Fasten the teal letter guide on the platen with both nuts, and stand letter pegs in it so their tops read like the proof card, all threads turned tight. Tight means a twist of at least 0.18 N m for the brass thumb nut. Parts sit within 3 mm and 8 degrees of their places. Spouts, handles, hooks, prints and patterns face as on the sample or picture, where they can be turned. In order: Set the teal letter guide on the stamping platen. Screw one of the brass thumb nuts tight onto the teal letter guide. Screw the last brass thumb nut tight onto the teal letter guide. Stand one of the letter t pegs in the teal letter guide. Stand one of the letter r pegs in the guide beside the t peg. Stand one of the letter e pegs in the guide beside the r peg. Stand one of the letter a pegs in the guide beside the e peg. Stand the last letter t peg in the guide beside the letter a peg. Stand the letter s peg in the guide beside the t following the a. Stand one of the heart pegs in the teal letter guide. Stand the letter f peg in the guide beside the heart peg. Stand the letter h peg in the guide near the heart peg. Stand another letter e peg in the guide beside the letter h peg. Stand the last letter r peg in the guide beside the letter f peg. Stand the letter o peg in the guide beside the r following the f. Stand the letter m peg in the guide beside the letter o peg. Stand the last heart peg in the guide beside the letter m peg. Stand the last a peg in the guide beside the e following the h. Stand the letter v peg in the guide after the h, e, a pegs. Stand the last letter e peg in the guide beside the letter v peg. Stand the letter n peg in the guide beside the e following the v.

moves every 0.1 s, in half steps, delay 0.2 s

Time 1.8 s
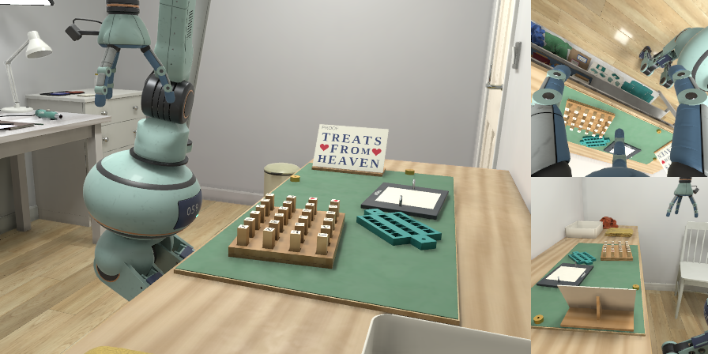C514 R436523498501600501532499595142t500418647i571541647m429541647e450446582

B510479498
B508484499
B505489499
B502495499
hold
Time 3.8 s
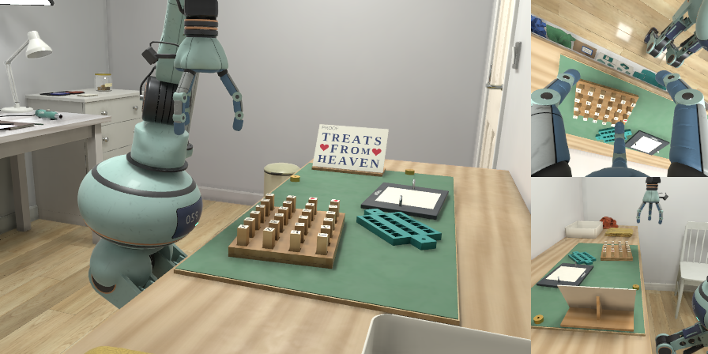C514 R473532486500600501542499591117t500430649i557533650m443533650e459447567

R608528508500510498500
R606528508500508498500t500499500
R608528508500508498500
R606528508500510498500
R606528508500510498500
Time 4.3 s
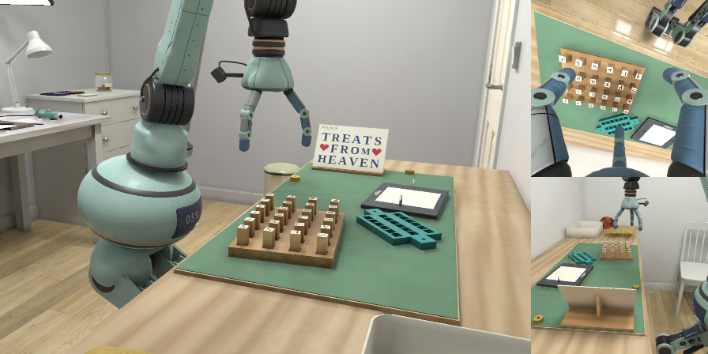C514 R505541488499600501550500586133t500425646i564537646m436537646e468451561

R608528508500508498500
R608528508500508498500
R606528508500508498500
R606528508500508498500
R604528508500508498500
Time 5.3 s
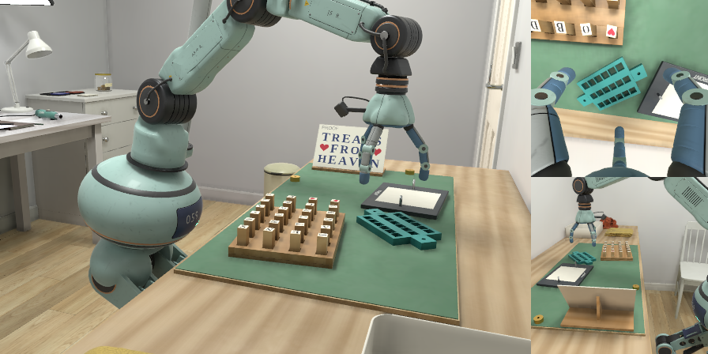C514 R562556493498600500564501577133t500425646i565537646m435537646e497477548

R506520502
R500510502500500498500
R498502500
hold
hold
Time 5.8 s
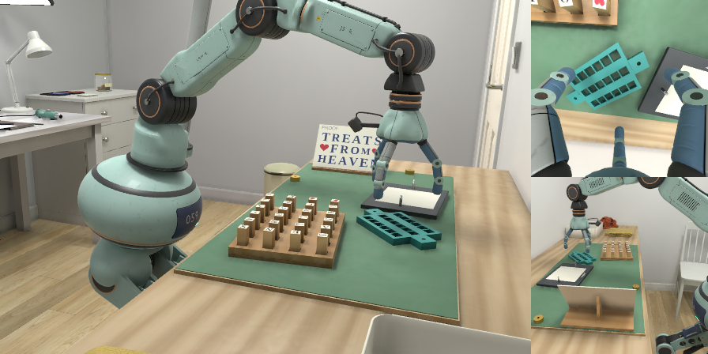C514 R567562494499600500565501576133t500425646i565537646m435537646e501482546

R496500500
R490500500
R484504500
R482510500
R488524500
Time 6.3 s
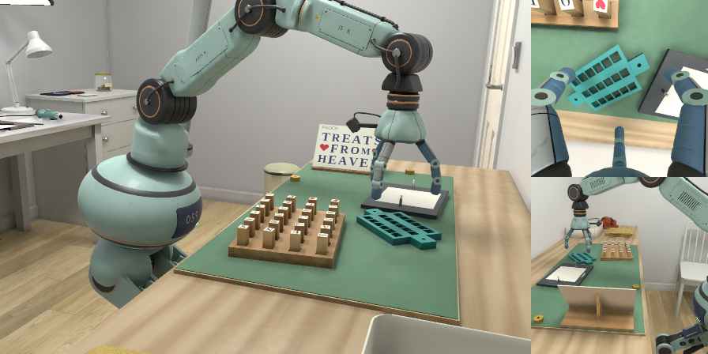C514 R566562494499600500565500576133t500425646i565537646m435537646e500481547

R496538500
R500548500
R500552500
R500546500500498498500
R498538502
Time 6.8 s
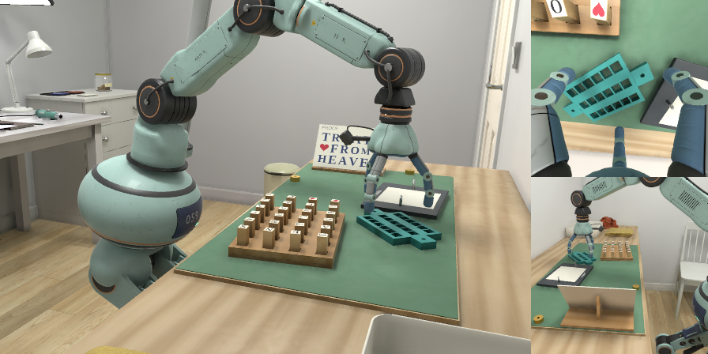C514 R563570494499600500565500576133t500425646i565537646m435537646e500481546

R498524500500500500500
R500512500
R500506500
R500502500
hold
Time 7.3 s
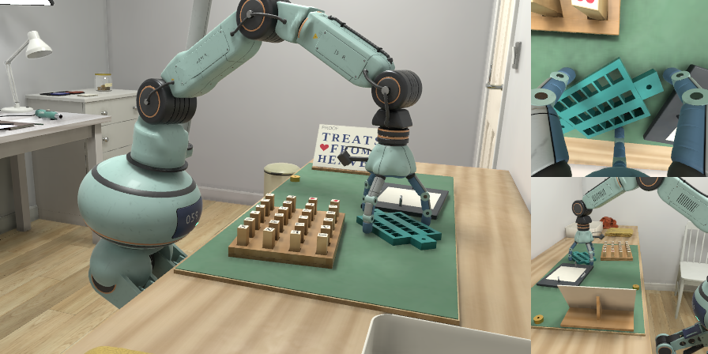C514 R563579494500600500564500577133t500425646i565537646m435537646e502484545

hold
Rt500507500i494497500m506497500
Rt500513500i489494500m511494500
Rt500512500i489494500m511494500
Rt500508500i495497500m501500500
Rt500498501i495497501m505497501
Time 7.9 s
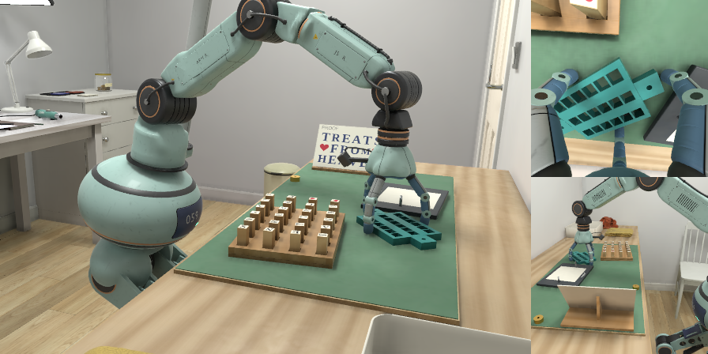C514 R563579494500600500564500577122t500431647i560534646m440535646e502484545

Rt500503502i488493502m513492502
Rt500509502i481488502m522487502
Rt500512501i481490501m519488501
Rt500513501
R500492500i483492501m517489501
R500480500m517488501
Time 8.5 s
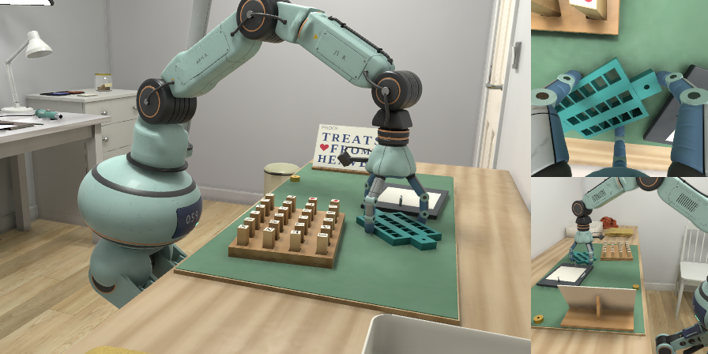C514 R563579494500600500564500577114t500433647i556531647m444533647e502484545

R500458500
R500440498
R502430500
R504430504500502500500
R510444518500508500500
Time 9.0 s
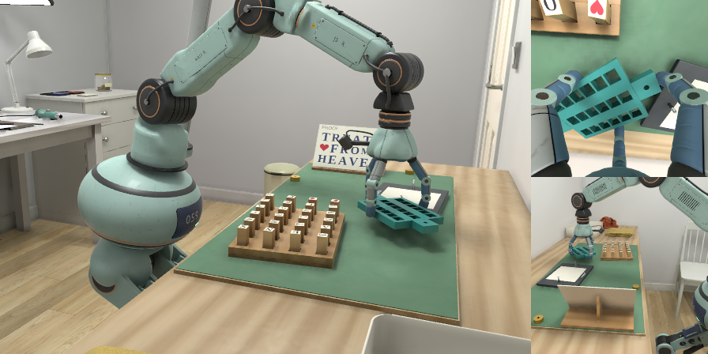C514 R563569494500600500564500577114t500433647i555531647m443532647e500481546

R518462536500516500500
R530480558500526500500
R540494578500536500500i485491501m517488501
R546498590500540500500
R548500594500542500500
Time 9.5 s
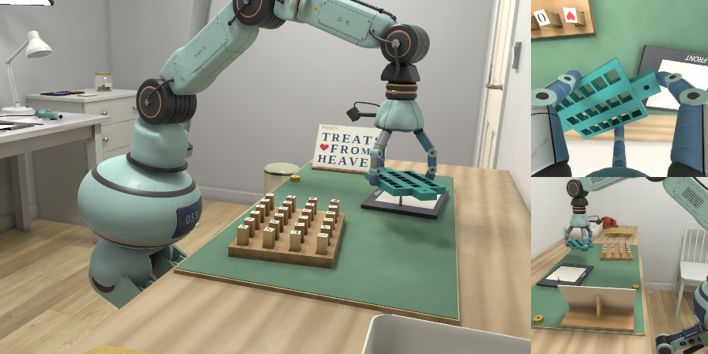C514 R568558504500600500576500565114t500432647i555531647m443532647e499476551

R550500596500544498500
R550498598502544498500
R546498592502542500500m517487501
R542502582500538500500
R534510564500530498500
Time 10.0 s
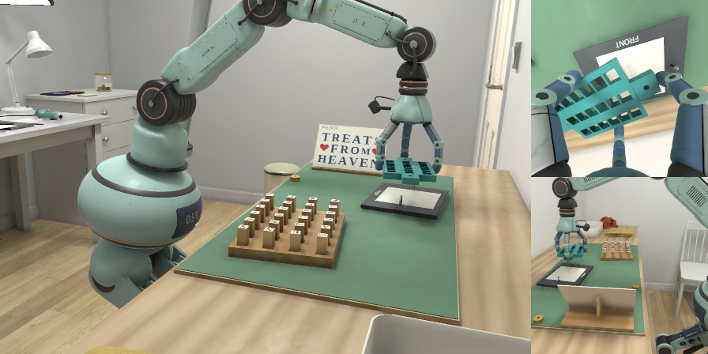C514 R580558527500600500594500533114t500432647i555531647m443532647e504475562

R522520546502522498500
R510530524
R504536510500504500500
R502530502
R500518498
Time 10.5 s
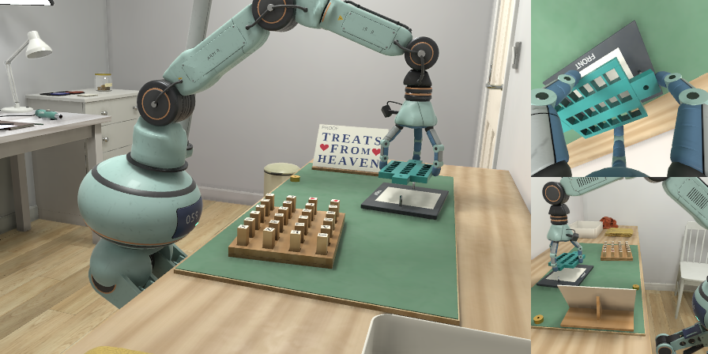C514 R588564543500600500600500509114t500432647i555531647m443531647e508478568

R498508498i486491501m516486501
hold
hold
hold
R504500502500498500500
R506504504498496500500i487490500
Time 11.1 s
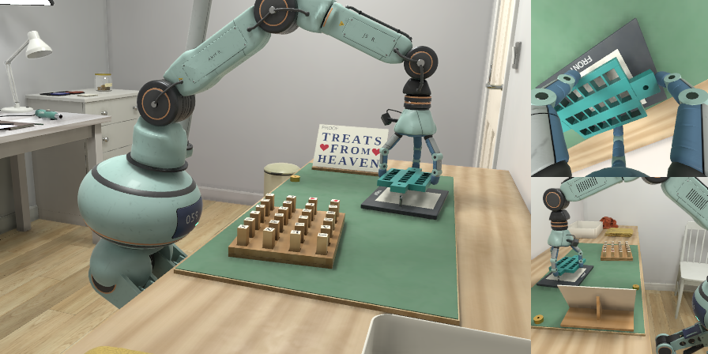C514 R588567543500600500600500508114t500432647i554530647m442531647e509479568

R504510502
R502512500
R500514500
R500516500
R500512500
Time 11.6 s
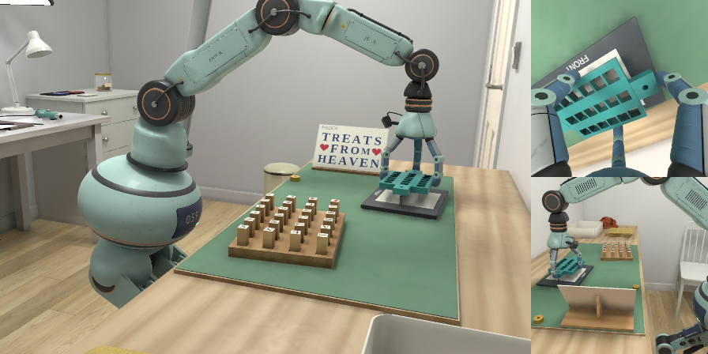C514 R589569543500600499599500510114t500431647i555530647m442530647e510480568

R500506500
hold
hold
Rt499515502i488491501
hold
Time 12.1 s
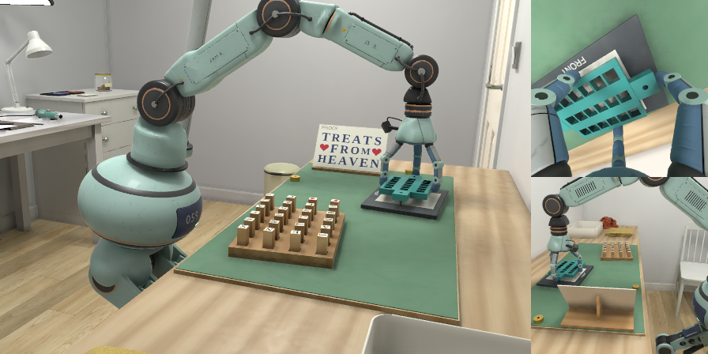C514 R589572544500600499600500510114t500431647i555530647m443530647e511481568

hold
R500502500
R500504500
R500508500
R500512500
R500514500t499516501i489491500
R500512500t499516501
R500508500t499515501
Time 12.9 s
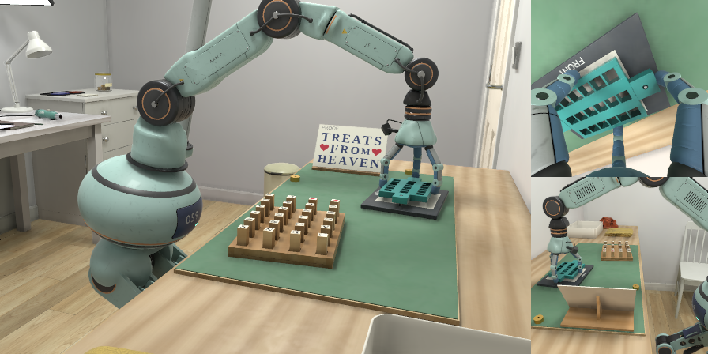C514 R589574544500600499600500510114t500431647i555529648m443530647e511482568

R500506500t499515501
Rt499515501
Rt499515501
Rt499515501
Rt499515502
Rt499512502i492494501m512490501
Rt500504501i497498501m504497501
Rt500499500i501501500m499501500
Rt500497500i503501500m497501500
Rt500495500i504502500m496502500
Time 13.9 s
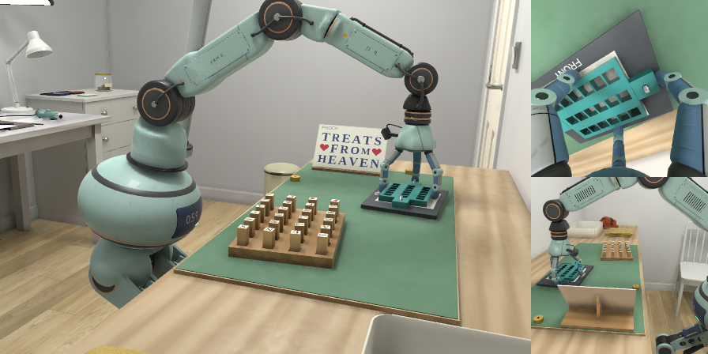C514 R589576543500600499600500510116t500430647i556530647m442531647e512483567

Rt500495500i508506500m494504500
Rt500498499i507506499m496504499
Ri504504499
Rt500501500
R500494500t500501500m500501500
R500484500i500501500
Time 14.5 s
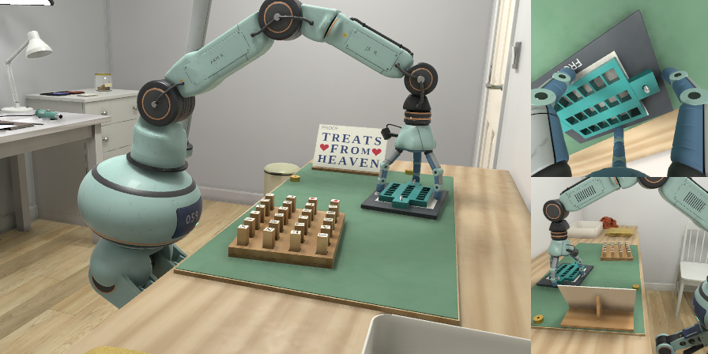C514 R589576543500600499600500510131t500425646i564536647m436536647e512483567

R500466500
R500452500
R500448500
R500452500
R500462500
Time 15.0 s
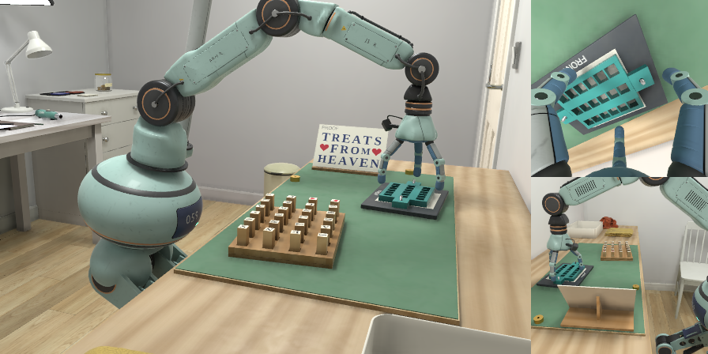C514 R590569543500600499599500510131t500426646i564537647m436537647e510480568

R500478500
R500490500
hold
hold
hold
